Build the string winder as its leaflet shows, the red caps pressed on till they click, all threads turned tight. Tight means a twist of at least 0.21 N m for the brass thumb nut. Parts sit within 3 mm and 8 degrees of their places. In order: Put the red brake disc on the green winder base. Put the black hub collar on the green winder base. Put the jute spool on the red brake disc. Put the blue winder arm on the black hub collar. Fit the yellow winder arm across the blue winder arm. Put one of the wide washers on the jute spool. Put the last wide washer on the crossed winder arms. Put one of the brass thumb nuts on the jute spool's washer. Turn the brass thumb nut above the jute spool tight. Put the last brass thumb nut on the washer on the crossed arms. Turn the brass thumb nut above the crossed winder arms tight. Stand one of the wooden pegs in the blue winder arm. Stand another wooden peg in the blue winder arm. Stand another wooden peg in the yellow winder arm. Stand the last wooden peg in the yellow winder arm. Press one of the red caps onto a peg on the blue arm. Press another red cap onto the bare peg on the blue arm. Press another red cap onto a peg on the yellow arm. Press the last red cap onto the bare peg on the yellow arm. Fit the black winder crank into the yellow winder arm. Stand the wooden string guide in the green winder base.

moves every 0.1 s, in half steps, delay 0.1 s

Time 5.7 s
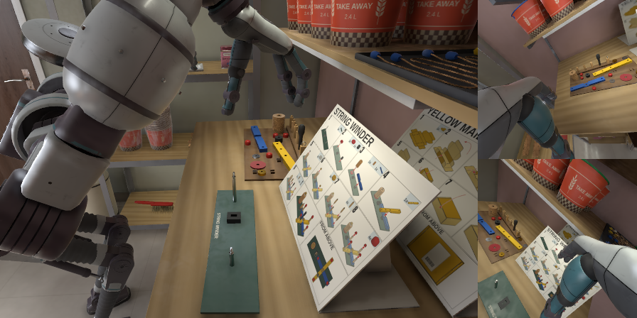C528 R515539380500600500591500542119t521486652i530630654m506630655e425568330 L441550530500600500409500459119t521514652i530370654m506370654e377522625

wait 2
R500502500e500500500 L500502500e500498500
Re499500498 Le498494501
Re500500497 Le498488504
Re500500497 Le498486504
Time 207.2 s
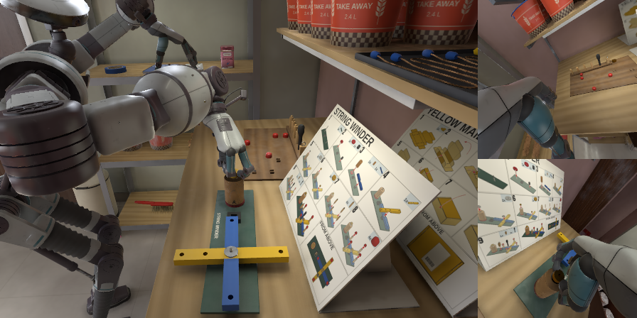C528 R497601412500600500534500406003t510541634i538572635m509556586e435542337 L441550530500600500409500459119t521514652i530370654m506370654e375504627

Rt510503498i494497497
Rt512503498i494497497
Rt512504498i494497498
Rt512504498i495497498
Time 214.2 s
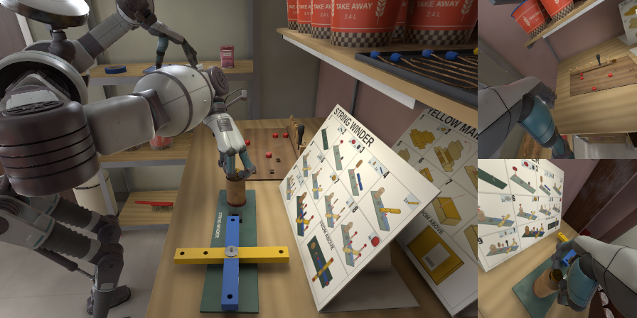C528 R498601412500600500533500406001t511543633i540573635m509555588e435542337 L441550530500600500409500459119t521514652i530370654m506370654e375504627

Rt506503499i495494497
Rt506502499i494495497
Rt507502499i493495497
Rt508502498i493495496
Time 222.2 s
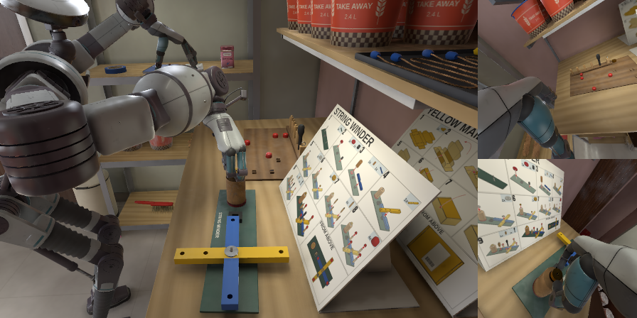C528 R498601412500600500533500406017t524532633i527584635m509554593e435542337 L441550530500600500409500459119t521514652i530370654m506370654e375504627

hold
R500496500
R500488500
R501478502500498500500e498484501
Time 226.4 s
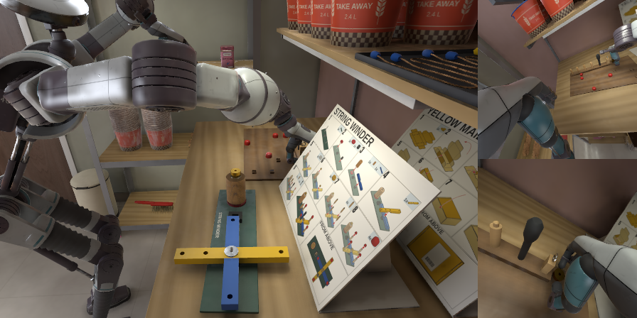C528 R559624466500600500600500491019t524530633i525586635m509555593e470528378 L441550530500600500409500459119t521514652i530370654m506370654e375504627

Ri501495500
Ri501495500
Ri501495500
Rt500501500i500495500
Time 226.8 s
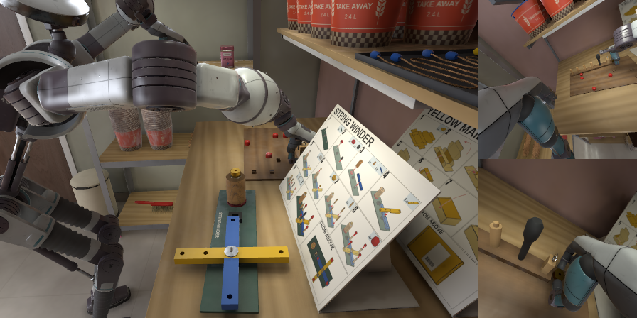C528 R559624466500600500600500491012t524535633i526580636m509555593e470528378 L441550530500600500409500459119t521514652i530370654m506370654e375504627

Rt500498500i500499500
Rt500501499i500498499m500500499
Rt501504498i501496497m500499496
Rt501506498i501494497
Rm500500496
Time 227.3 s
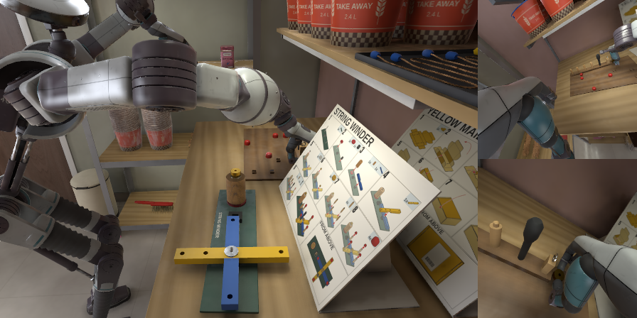C528 R559624466500600500600500491010t525535633i526578635m509554590e470528378 L441550530500600500409500459119t521514652i530370654m506370654e375504627

Rt500506498i501493498m500500496
Rm500500496
Rt500507498m500500496
Rm500500496
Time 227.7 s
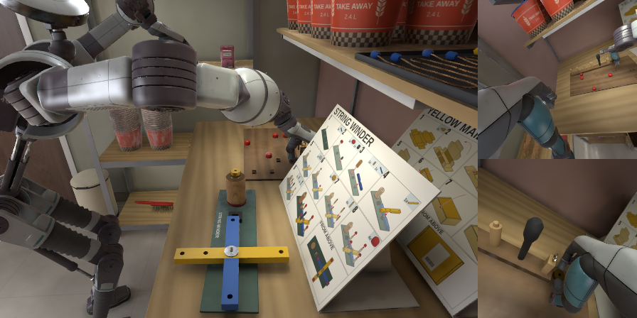C528 R559624466500600500600500491009t524536633i526577635m509554585e470528378 L441550530500600500409500459119t521514652i530370654m506370654e375504627

R500494500
R500486500m500500496
R498474497
R492466493500496500500
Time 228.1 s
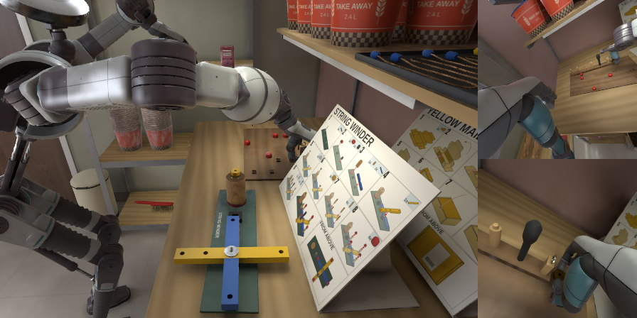C528 R558621466500600500600500491009t524536633i526577635m509554581e469527377 L441550530500600500409500459119t521514652i530370654m506370654e375504627

R479460483500490500500t501506498m500501498
R464456470500482500500e462500441
R450454458501476502500e445512416
R437456445501470502500
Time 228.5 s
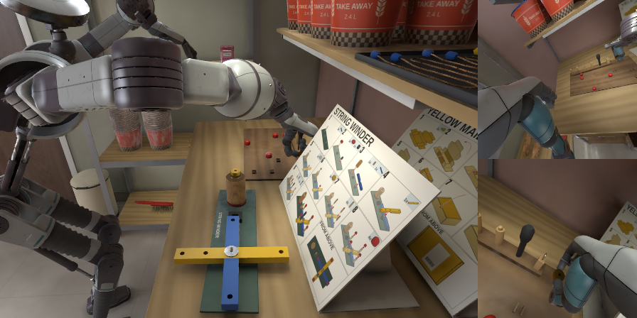C528 R552612460500600500600500503010t524536633i526577635m509555579e461527365 L441550530500600500409500459119t521514652i530370654m506370654e375504628

R432460434500466500500
R428468426500464500500
R432476421501466502500
R435482416501466502500
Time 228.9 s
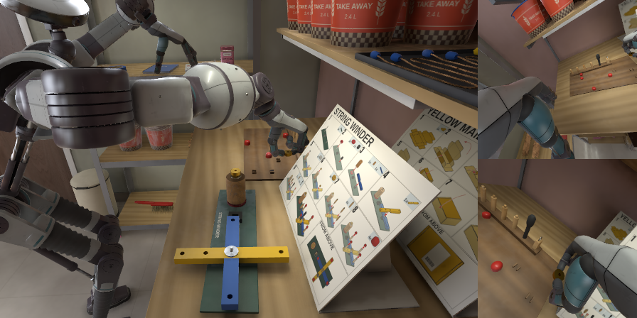C528 R537605445501600500596499528010t524536633i526577635m509555579e443535344 L441550530500600500409500459119t521514652i530370654m506370654e375504628

R441486409500466503500
R447488405500468503500
R452492401500468503500
R454494397500468503500
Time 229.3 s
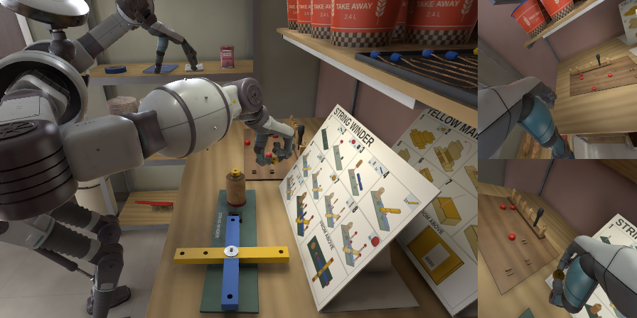C528 R526602425501600500587499550010t524536633i526577635m509555579e423552329 L441550530500600500409500459119t521514652i530370654m506370654e375504628

R457496394500470503500
R458496393500470503500e422574474
R460498392500470503500e431564482
R458500393500470503500e437556487
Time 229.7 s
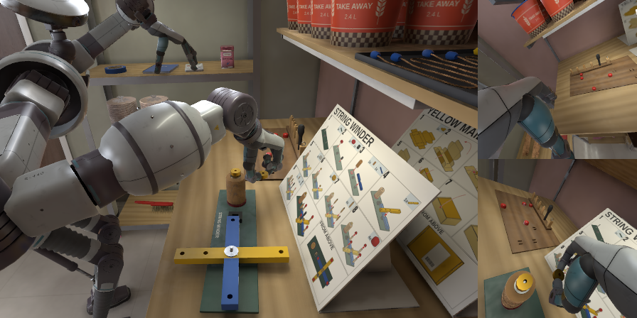C528 R517601403501600501573499568010t524536633i526577635m509555579e406569323 L441550530500600500409500459119t521514652i530370654m506370654e375504628

R460500392498470501500
R460502392497470502500
R460504395498470504500
R461508396500470503500
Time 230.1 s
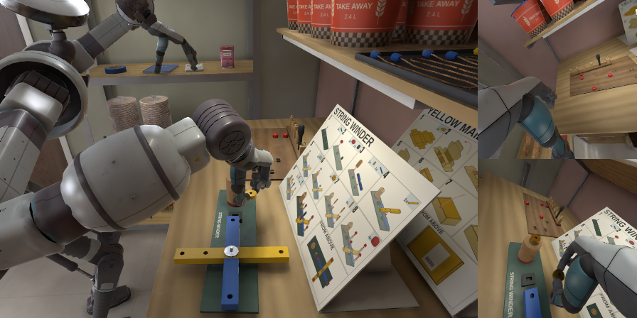C528 R508601380501600500557499582010t524536633i526577635m509555579e395580321 L441550530500600500409500459119t521514652i530370654m506370654e375504628

R465514401500470503500
R469518410497474502500e479510499
R474522427497480502500e483504498
R482522443498484504500
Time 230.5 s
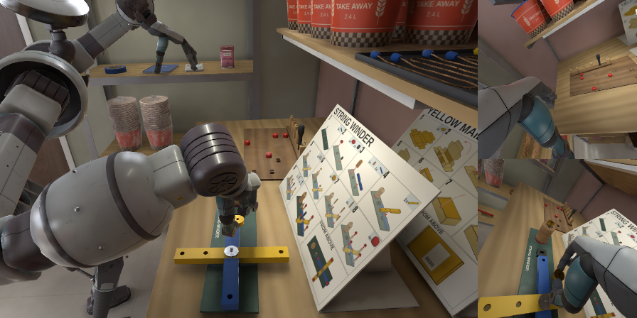C528 R501604362501600501540499591010t524536633i526577635m509555579e389585321 L441550530500600500409500459119t521514652i530370654m506370654e375504628

R488520459500488503500
R494514472498494501500
R496510485498496501500
hold
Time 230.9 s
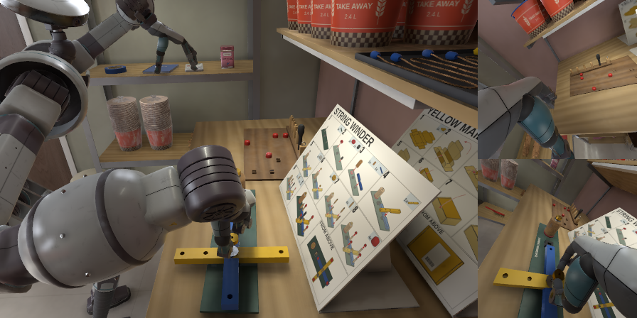C528 R500608356500600501535499594010t524536633i526577635m509555579e388586322 L441550530500600500409500459119t521514652i530370654m506370654e375504627

R499500498498500501500
hold
R500500500
hold
hold
